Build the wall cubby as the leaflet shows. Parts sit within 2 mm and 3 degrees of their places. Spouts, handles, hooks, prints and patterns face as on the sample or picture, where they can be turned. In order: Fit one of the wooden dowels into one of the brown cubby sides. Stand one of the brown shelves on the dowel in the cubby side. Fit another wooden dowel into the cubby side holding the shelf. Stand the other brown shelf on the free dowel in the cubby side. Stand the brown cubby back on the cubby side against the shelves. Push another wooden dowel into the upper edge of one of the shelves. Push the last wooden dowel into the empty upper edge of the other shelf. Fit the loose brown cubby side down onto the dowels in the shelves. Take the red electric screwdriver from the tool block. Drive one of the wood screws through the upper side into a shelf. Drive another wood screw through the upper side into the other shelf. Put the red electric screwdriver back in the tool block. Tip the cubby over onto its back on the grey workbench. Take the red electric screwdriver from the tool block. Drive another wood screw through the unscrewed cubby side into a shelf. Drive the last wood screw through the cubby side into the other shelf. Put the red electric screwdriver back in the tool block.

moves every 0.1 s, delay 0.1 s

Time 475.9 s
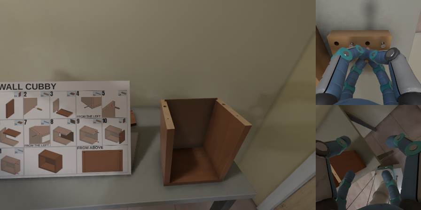C529 R597511297496582557505557418070t500458623i542500624m500542623r458500623e638461206 L321577306500600500427500432001t500504620i506500621m500489621r493500621e359468277 E521530

L500473498i467500470
L500459499
L500449499
L500445499
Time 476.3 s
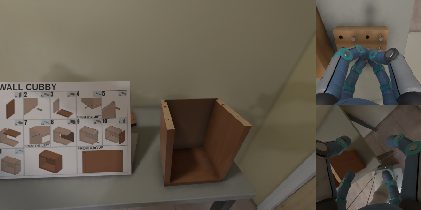C529 R597511297496582557505557418070t500458623i542500624m500542623r458500623e638461206 L321564306500600500427500432001t500504620i506500621m500489621r493500621e359456272 E521530

L500444499t500476481r531500474
L503445500500501500500
L508447500500502500500e508469478
L522455501500506500500
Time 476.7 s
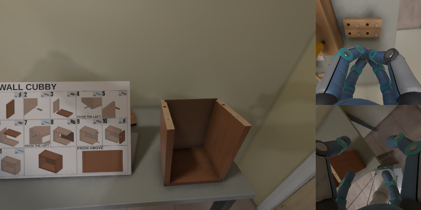C529 R597511297496582557505557418070t500458623i542500624m500542623r458500623e638461206 L322540306500600501426500432001t500504621i506500621m500489621r493500621e363440264 E521530

L536467501500510500500t500476479i466500469
L547481503499514500500
L552492504500515499500
L554498504500515499500
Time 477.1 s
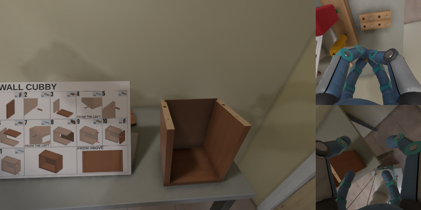C529 R597511297496582557505557418070t500458623i542500624m500542623r458500623e638461206 L339528307499600500416499446001t500504621i506500622m500489621r493500621e367430256 E521530

L554499503500516500500
L555499503500516500500
L555499503500516499500
L555499503500515499500t500475478r530499474
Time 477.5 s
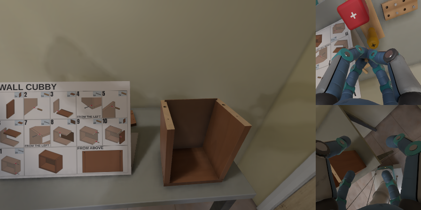C529 R597511297496582557505557418070t500458623i542500624m500542623r458500623e638461206 L362528308499600500406500467001t500504621i506500622m500489621r493500621e371425255 E521530

L554499504500515500500e505496508
L554500504500516500500e504499512
L555500503500516499500
L555499503500515499500m500533473r530499476
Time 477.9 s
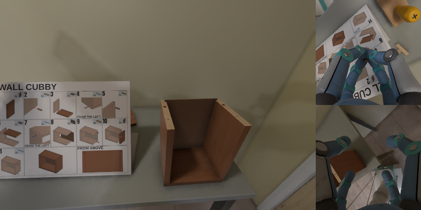C529 R597511296496582557505557418070t500458623i542500624m500542623r458500623e638461206 L386528310499600500400499490001t500504621i506500622m500489621r493500621e372425260 E521530

L555499503500515499500
L555499503500516499500
L555500503500516500500
L551500503500514500500
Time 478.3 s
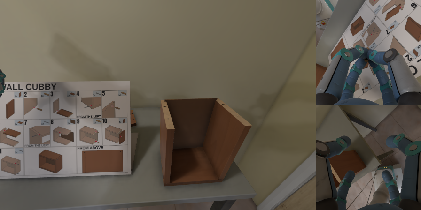C529 R597511297496582557505557418070t500458623i542500624m500542623r458500623e638461206 L410528311500600500401500514001t500504621i506500622m500489621r493500622e367437270 E521530

L545499503500512499500t500474477r530499475
L545498503500513499500e496583543
L550499503500514500500e516577552
L555499503500516500500
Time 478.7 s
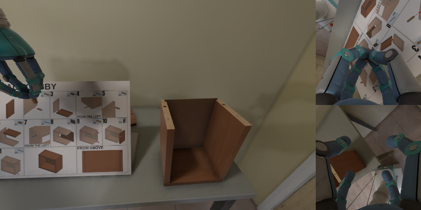C529 R597511296496582557505557418070t500458623i542500624m500542623r458500623e638461206 L434528313500600500407500536001t500503621i506500622m500489622r493500622e365470289 E521530

L556499502500516500500
L556499502500516500500
L555499502500516500500e553519541
L555499502500516500500e554502536
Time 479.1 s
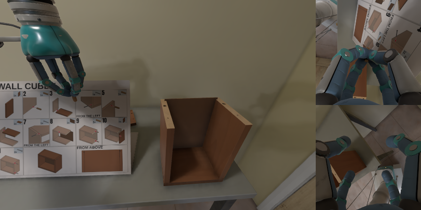C529 R597511296496582557505557418070t500458623i542500624m500542623r458500623e638460206 L455527314500600500417500555001t500503621i506500622m500489622r493500622e386486310 E521530

L555499502500515500500t500474476r529499476e553496531
L554499502500515500500r529499476e554500525
L554498502500516499500r529499476e553494520
L554499502500516499500r529499476e552491516
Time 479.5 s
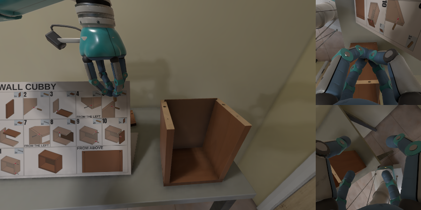C529 R597511296496582557505557418070t500458623i542500624m500542623r458500623e638461206 L481528316500600500434500575001t500503621i506500622m500489622r493500622e410485321 E521530

L553499502500515500500r529499476
L548499502500514500500t500474475r529499476
L537498501500511499500r529498476
L525498500501507499500r529498476
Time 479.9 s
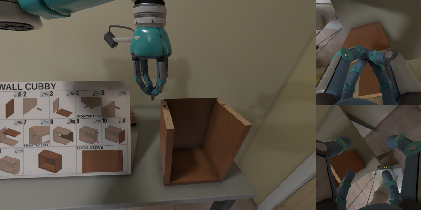C529 R597511297496582557505557418070t500458623i542500624m500542623r458500623e638461206 L500528317499600500449500586001t500503620i506500622m500489622r493500622e430483324 E521530

L511499500r529498477
L502499500500501500500r529498477
L499499499r529498476
Lr529498476
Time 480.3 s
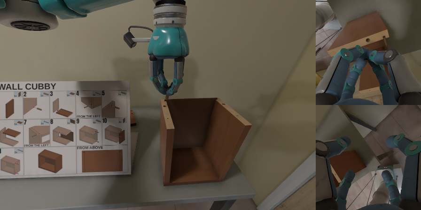C529 R597511297496582557505557418070t500458623i542500624m500542623r458500623e638461206 L505528317500600500454500589001t500503620i506500622m500489622r493500622e434483324 E521530

Lt500474475r529498477
Lr529498477
L499498499r529498477
Lr529498477
Lr529498477
Lr529498477
Lr529498477
Lr529498477
L499502500499500498500t500473474r529497477
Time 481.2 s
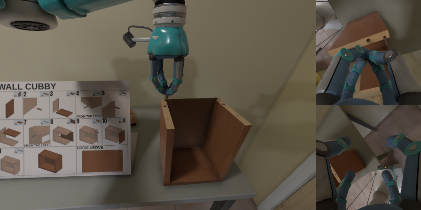C529 R597511297496582557505557418070t500458623i542500624m500542623r458500623e638461206 L505528317500600500453500588001t500503620i506500622m500489622r493500622e434483324 E521530

L497505501498500495500m500533473r529497477
L495507502497500494500r529497477
L495507502497500494500r529497477
L498504501r529497477
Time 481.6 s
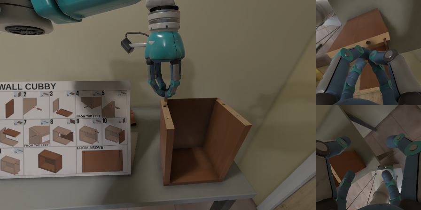C529 R597511297496582557505557418070t500458623i542500624m500542623r458500623e638461206 L504530318506600496454506588001t500503620i506500622m500488622r493500622e428487324 E521530

Lr529497477
Lr529497477
Lr529497477
Lr529497477
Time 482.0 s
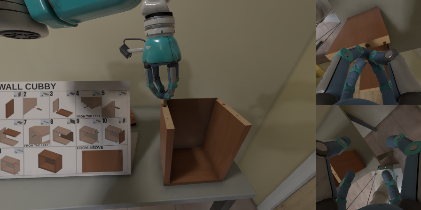C529 R597511297496582557505557418070t500458623i542500624m500542623r458500623e638461206 L504531318508600496454508588001t500503620i506500622m500488622r493500622e427487324 E521530

L500501500r528497477
L500505500m500533474r529497477
L500506499r529496477
L499506499t500473473r528496477
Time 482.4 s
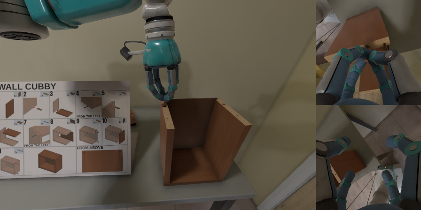C529 R597511297496582557505557418070t500458623i542500624m500542623r458500623e638461206 L504533318508600496454508588001t500503620i506500622m500488622r493500622e427488324 E521530

L499506499t500478482m500535468r530498473
L500505499t500477481m500534470r530497475
L500504499r529497476
Lm500534472r529497476
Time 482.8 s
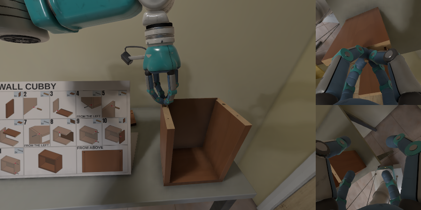C529 R597511297496582557505557418070t500458623i542500624m500542623r458500623e638461206 L504535318509600496454508588001t500503621i506500622m500489621r493500622e427489323 E521530

Lt500476480m500534471r529497476
Lr529497476
Lt500479484i470500475m500530477r525498481
L500498499t500491494i486500491m500514492r512499493
